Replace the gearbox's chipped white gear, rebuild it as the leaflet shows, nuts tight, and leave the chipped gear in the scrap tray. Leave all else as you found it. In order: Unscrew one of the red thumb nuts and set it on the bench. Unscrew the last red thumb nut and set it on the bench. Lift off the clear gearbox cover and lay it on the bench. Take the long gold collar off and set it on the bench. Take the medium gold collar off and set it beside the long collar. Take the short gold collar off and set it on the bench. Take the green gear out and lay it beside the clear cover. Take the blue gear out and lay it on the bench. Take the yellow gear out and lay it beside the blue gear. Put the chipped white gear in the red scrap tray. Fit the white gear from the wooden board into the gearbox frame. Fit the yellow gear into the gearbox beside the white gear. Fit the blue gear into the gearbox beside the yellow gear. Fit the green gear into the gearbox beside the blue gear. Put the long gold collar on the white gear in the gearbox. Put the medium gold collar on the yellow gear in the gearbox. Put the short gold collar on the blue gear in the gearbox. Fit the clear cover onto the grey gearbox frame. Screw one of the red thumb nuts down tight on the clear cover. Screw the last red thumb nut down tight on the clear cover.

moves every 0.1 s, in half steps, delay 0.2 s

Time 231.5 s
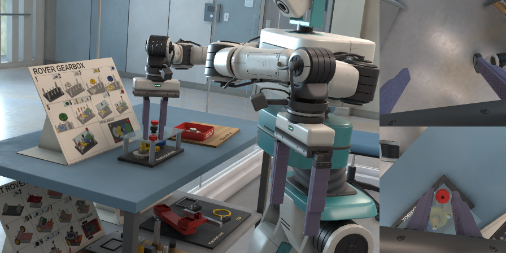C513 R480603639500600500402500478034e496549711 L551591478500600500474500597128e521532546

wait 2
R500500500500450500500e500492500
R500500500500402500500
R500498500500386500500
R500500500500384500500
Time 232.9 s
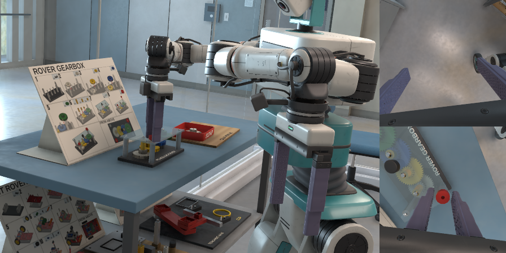C513 R480603639500600500555500416034e496546711 L551591478500600500474500597128e521532546

R501500498500384500500
R501500498500384500500
R500500500500384500500
R500500500500384500500
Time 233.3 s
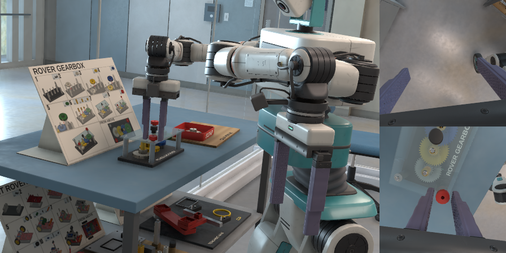C513 R480603639500600500600500490034e496546712 L551591478500600500474500597128e521532546

R500500500500384500500
R500500500500384500500
R499500502500384500500e501492503
R500500500500384500500
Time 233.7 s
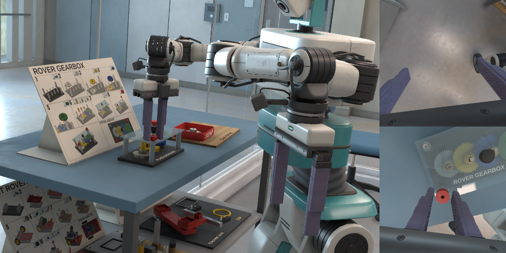C513 R480603639500600500570500571034e496546712 L551591478500600500474500597128e521532546

R500500500500384500500
R500500500500382500500
R500500500500382500500
R500500500500390500466
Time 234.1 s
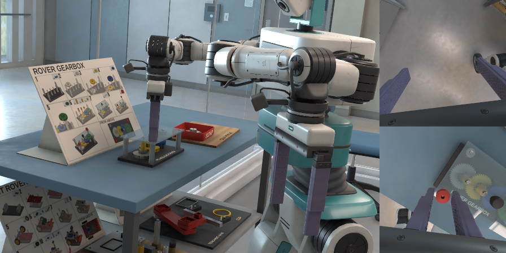C513 R480603639500600500489500599034e496545712 L551591478500600500474500597128e521532546

R500500500500416500500
R500500500500456500500
R500500500502524501500
R500500500500586500500
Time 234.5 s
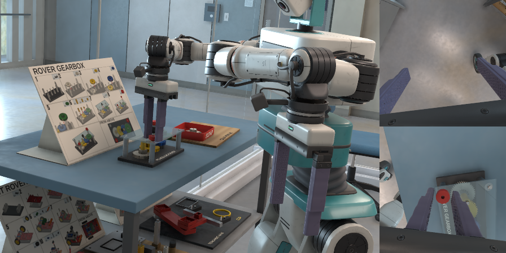C513 R480603639500600500421501562034e496545712 L551591478500600500474500597128e521532546

R500500500500612500500e500498500
R500500500500616500500
R500500500500616500500
R500500500500616500500
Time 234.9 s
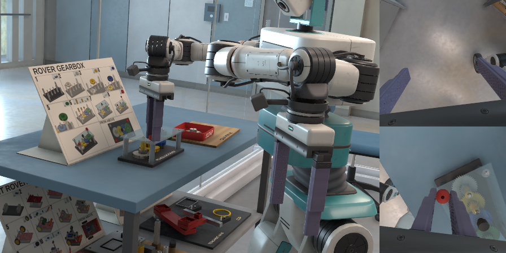C513 R480603639500600500459500591025e496545712 L551591478500600500474500597128e521532546

R500500500500616500500
R500500500500616500500e500500500
R500500500500618500500
R500500500500618500500
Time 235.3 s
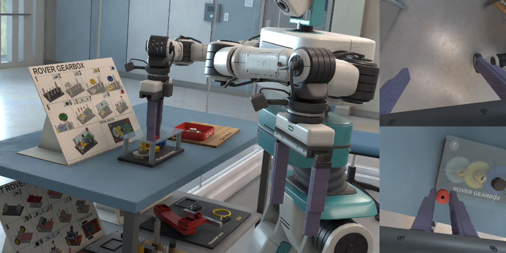C513 R480603639500600500545500590025e496546712 L551591478500600500474500597128e521532546

R500500500500616500500
R500500500500616500500e500500500
R500500500500616500500
R500500500500616500500
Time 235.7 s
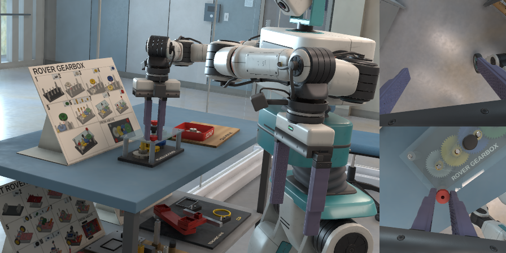C513 R480603639500600500598500521025e496546712 L551591478500600500474500597128e521532546

R500500500500616500500
R500500500500616500500
R500500500500618500500e500496504
R500500500500618500500
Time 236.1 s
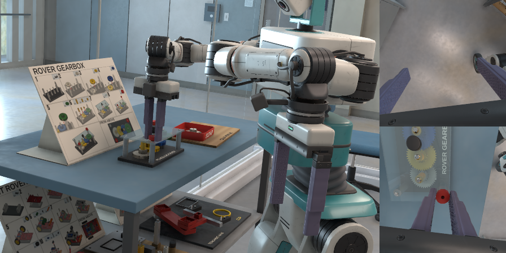C513 R480603639500600500578500437025e496547711 L551591478500600500474500597128e521532546

R500500500500616500500
R500500500500616500500
R500500500500616500500
R500500500500616500500
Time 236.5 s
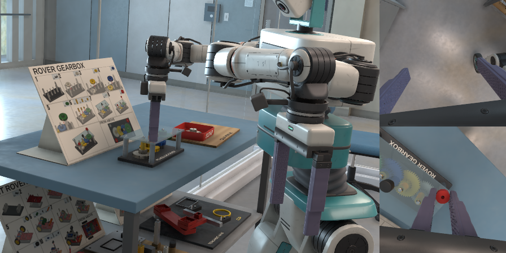C513 R480603639500600500500500400025e496547711 L551591478500600500474500597128e521532546

R500500500500616500500
R500500500500612500510
R500500500500584500500
R500500500500544500500
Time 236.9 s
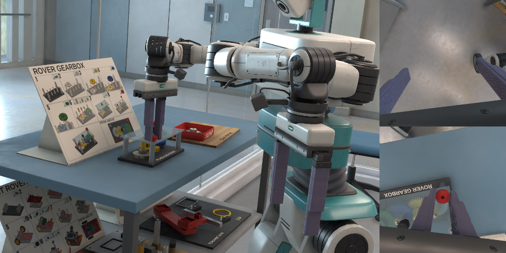C513 R480604639500600500422500437025e496548711 L551591478500600500474500597128e521532546

R500500500500476500500
R500500500500414500500
R500500500500388500500e501492503
R500500500499384502500
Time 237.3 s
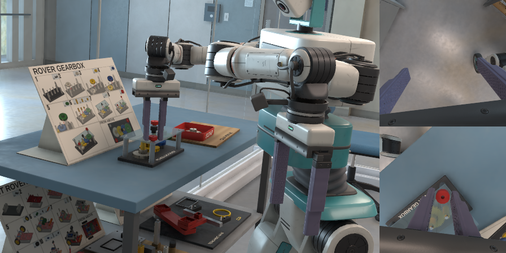C513 R480604639500600500407500462035e496549711 L551591478500600500474500597128e521532546

R500500500499384502500
R502502501500384500500
R500500500500384500500
R500500500500384500500
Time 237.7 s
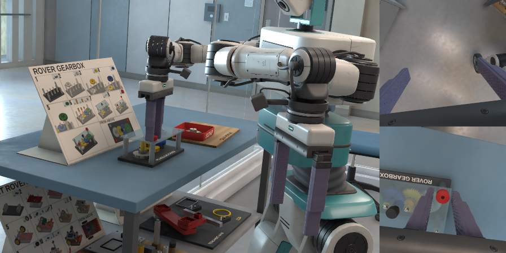C513 R480604639500600500469500405035e496548712 L551591478500600500474500597128e521532546

R500500500500384500500
R500500500500384500500
R500500500500384500500
R500500500500384500500e499490502
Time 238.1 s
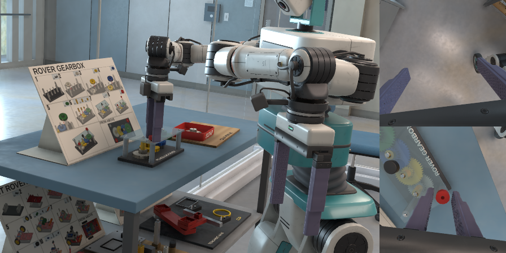C513 R480604639500600500555500416035e496547712 L551591478500600500474500597128e521532546

R500500500500384500500
R500498500500382500500
R500498500500382500500
R500500500500384500500
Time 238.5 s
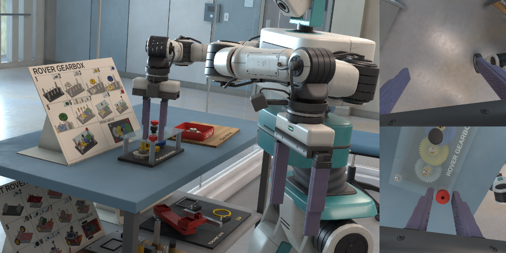C513 R480604639500600500599500490035e496546712 L551591478500600500474500597128e521532546

R498500499500384500500
R500500500500384500500
R500500500500384500500
R500500500500384500500
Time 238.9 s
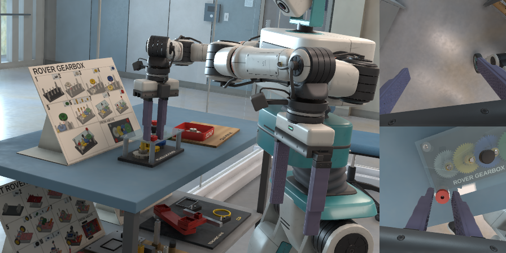C513 R480604639500600500570500572035e496546712 L551591478500600500474500597128e521532546

R500500500500384500500e500494500
R500500500500384500500
R500500500500384500500
R500502500502388501465
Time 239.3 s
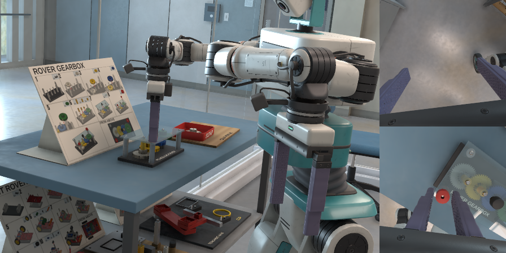C513 R480604639500600500488500599035e496545712 L551591478500600500474500597128e521532546

R500500500502416501500
R500498500500448500500
R500500500500474500500
hold
